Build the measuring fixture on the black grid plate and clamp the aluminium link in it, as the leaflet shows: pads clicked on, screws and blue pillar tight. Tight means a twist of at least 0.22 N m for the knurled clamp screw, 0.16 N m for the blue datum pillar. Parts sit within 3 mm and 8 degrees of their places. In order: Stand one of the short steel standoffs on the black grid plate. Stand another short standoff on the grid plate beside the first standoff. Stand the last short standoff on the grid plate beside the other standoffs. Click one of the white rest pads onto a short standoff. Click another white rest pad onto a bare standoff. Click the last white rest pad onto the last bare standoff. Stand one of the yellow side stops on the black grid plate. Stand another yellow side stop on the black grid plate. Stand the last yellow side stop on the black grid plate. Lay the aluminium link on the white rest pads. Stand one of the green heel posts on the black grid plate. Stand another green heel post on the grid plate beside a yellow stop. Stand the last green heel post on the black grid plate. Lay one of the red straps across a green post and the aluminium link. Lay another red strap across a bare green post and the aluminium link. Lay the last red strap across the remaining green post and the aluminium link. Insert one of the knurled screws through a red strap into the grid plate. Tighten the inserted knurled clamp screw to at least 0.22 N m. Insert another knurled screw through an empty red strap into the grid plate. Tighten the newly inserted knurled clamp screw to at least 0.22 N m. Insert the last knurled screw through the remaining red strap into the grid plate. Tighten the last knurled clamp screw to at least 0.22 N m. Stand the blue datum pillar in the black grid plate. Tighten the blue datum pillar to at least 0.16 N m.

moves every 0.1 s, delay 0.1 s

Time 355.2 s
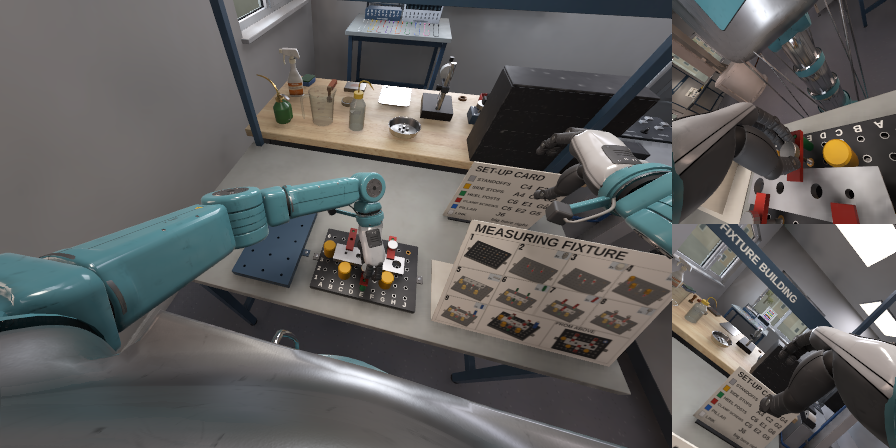C553 R595569331514583554520444580065t515506625i524587625m507587626e630562231 L522641318500600500471500596020t516471625i525436626m507435625e459576310 E514553

L500499498500536500500
L500498498500528500500e529487497
hold
hold
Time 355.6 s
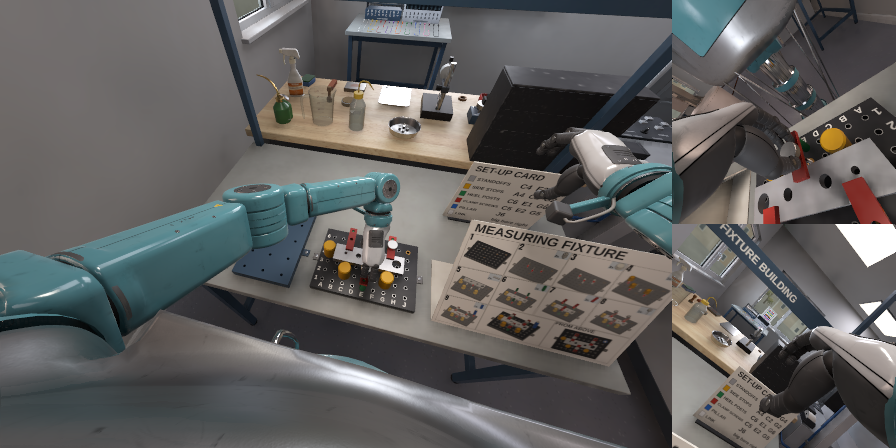C553 R595569331514583554520444580065t515506625i524587625m507587626e630562231 L521641318500600499505500600020t517471625i525436626m507435625e469572309 E514553

hold
L499499499501520501500
L499499499501536501500
L499498499500528501500
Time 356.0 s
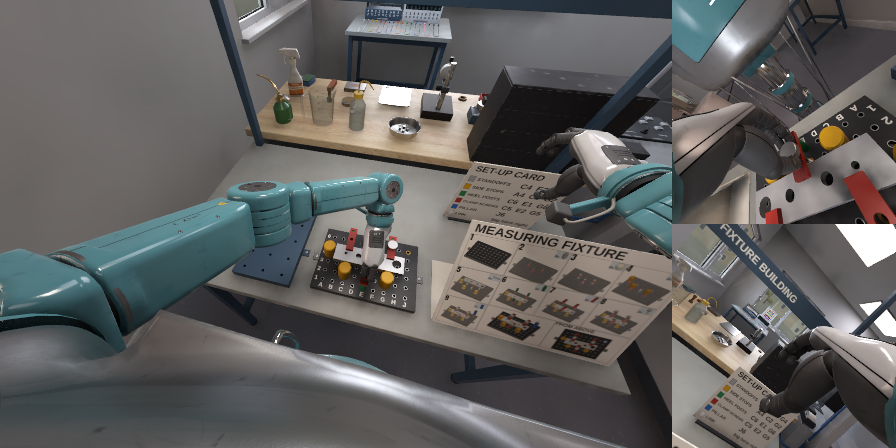C553 R595569331514583554520444580065t515506625i524587625m507587626e630562231 L522641318501600500515500599020t517471625i525436626m507435625e473571308 E514553

hold
L498498500500503500500
hold
hold
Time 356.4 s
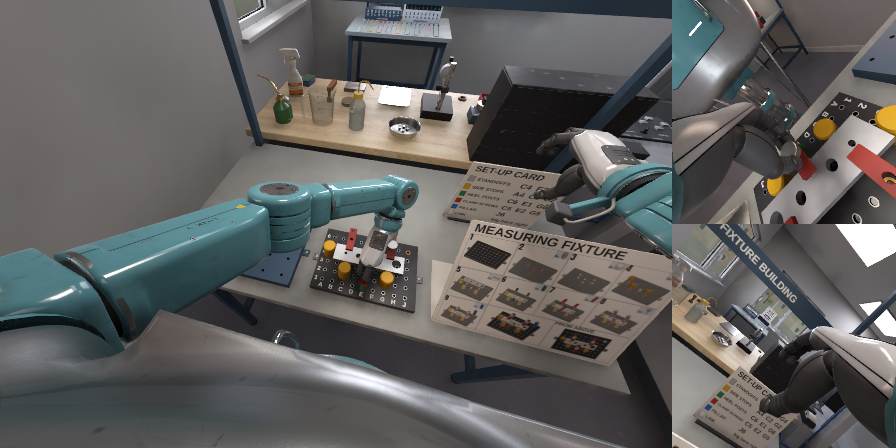C553 R595569331514583554520444580065t515506625i524587625m507587626e630562231 L522641318501600499539500592020t519471625i525435626m507436625e479570305 E514553

L498499500501520501500t500463483i496520492m499515493
L498499500501536501500
L499499500500528501500
L499499500500511501500
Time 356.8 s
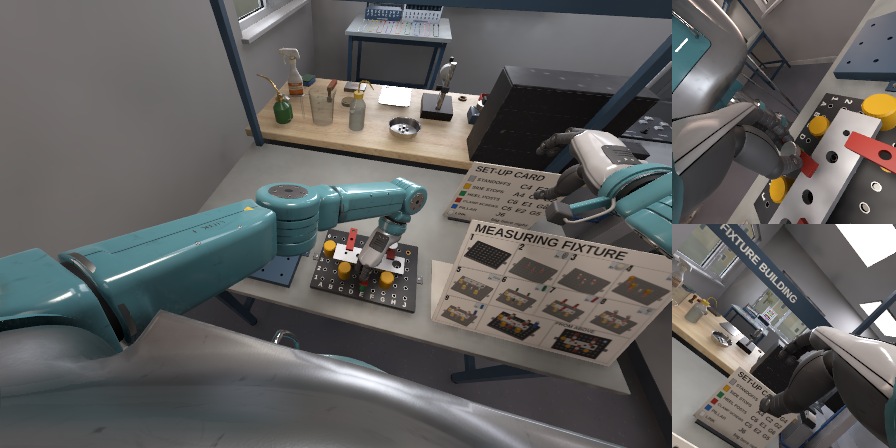C553 R595569331514583554520444580065t515506625i524587625m507587626e630562231 L522641318501600500561500579020t519471625i524435626m506436625e483569303 E514553

hold
Lt496463483
L498498500501504500500
L498499500501520500500
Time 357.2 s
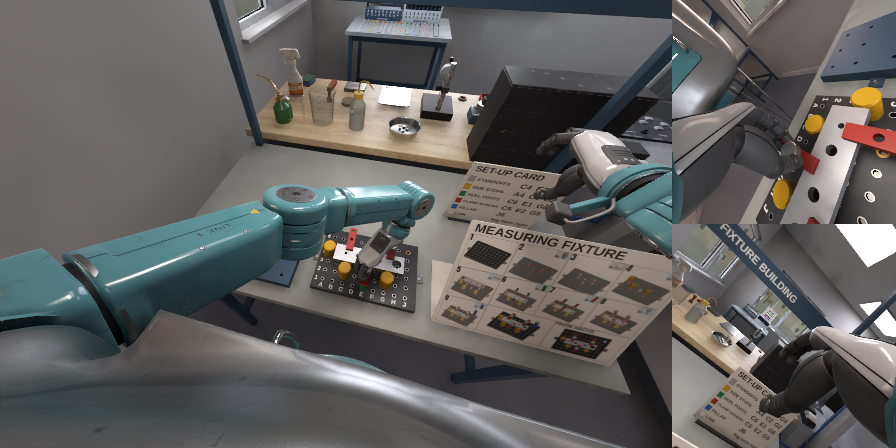C553 R595569331514583554520444580065t515506625i524587625m507587626e630562231 L522641318500600499568500573020t521471625i523435626m506436625e485568302 E514553

L498499500500535501500
L499499500500528501500t495463483
hold
Lt492463483i498519493
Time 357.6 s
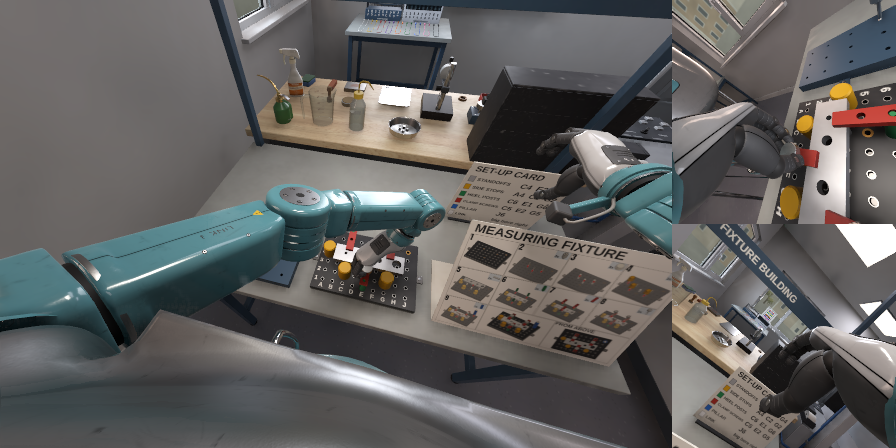C553 R595569331514583554520444580065t515506625i524587625m507587626e630562231 L521641318500600500589500546019t522470625i523436625m505437625e486568301 E514553

hold
Lt498472489i498514495m500510495
L500499499501500500500t497490498i498504499m500504499
L500499500501496500500t500501500i499499500m500499500
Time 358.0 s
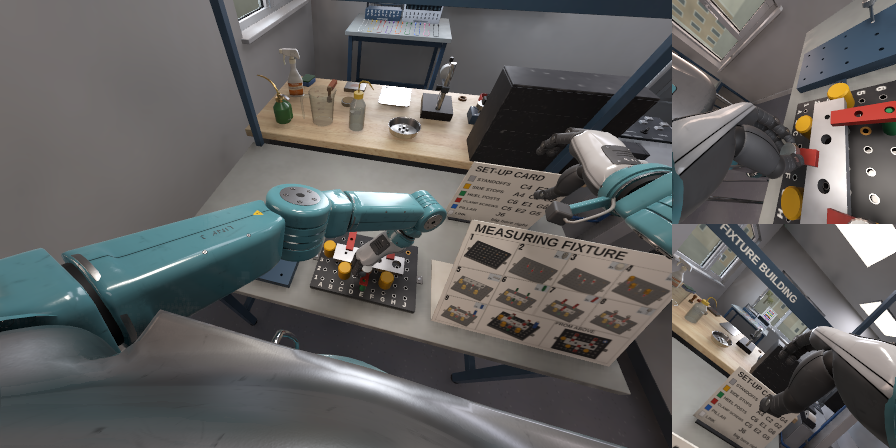C553 R595569331514583554520444580065t515506625i524587625m507587626e630562231 L521641318500600500589500546019t523471625i524436625m505437625e486568301 E514553

L500499500500480500500t499501500i499498500
L500499500500464500500t500501500i500498500m500498500
L500500500500455500500t500501500i500498500m500498500e486501510
L500501500500454500500t499506500i500495500m500495500
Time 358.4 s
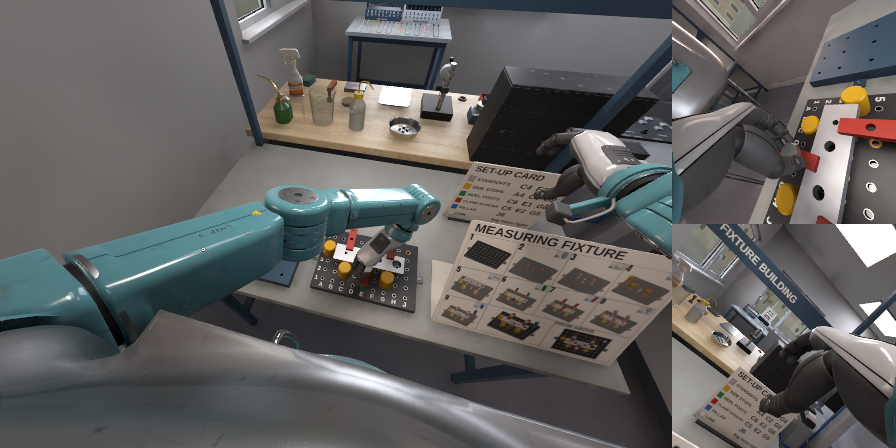C553 R595569331514583555520444580065t515506625i524587625m507587626e630562231 L522641318500600500567500574025t522474625i524433625m505434625e484569303 E514553

L499500500500453500500t496506499i500494500m501495500
L499500500500453499500t494503499i500497500m501497500e456510519
L499500500500453499500
L500500500500454500500t497499500i500501500
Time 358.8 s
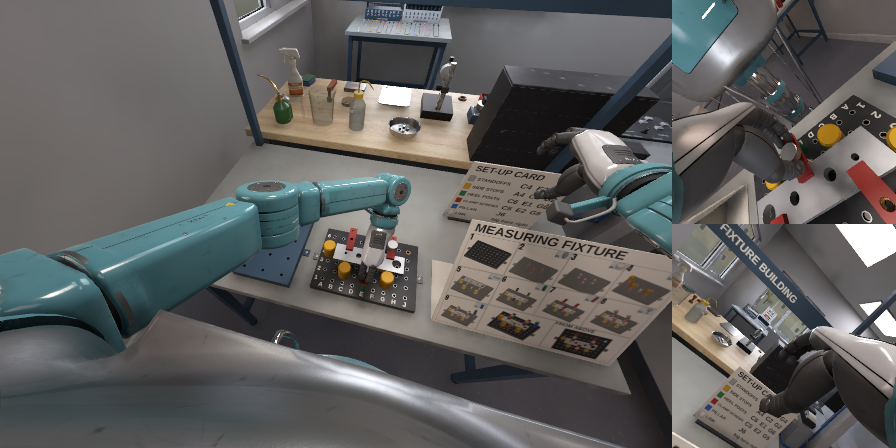C553 R595569331514583555520444580065t515506625i524587625m507587626e630562231 L522641318500600501504499600035t518478624i524428625m506429625e466572310 E514553

L500501499499454500500
L500501500500453499500t499499500e447512502
L499500500500453499500
L499500499500456499500
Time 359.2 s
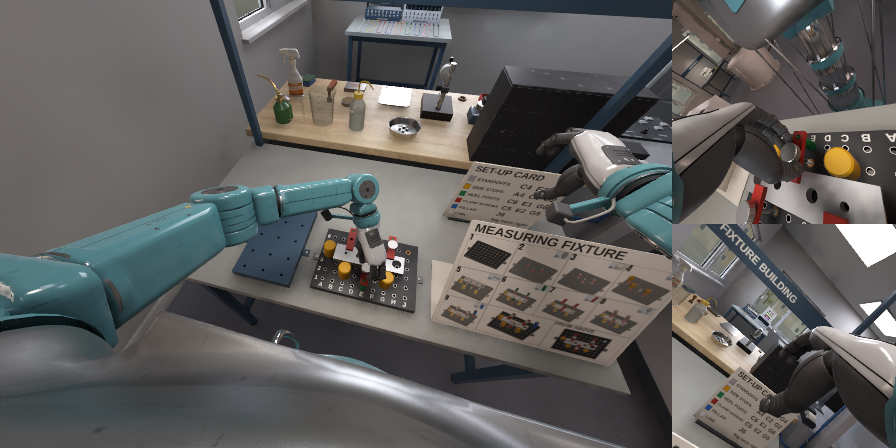C553 R595569331514583555520444580065t515506625i524587625m507587626e630562231 L522641318499600501440499580033t516478624i524429625m506429625e446578311 E514553

L500500499500472499500
hold
hold
hold
